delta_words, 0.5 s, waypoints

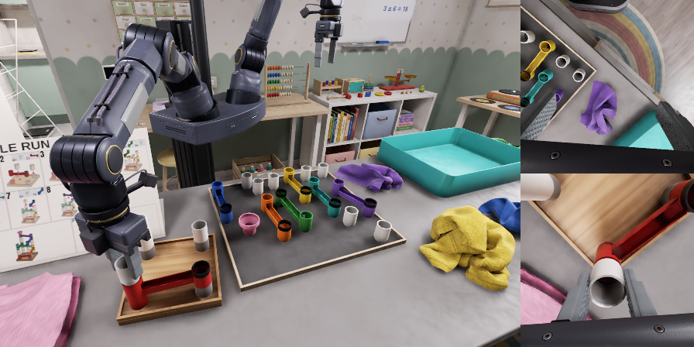R -244 397 340, 0 100 0, 92 0 -40, 35. L 223 119 984, 0 100 0, 56 0 83, 110. Base. Camera 1298, 0 50 87, 100 -1 0

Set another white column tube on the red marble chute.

R down 7 open 13 L right 0 B500500500
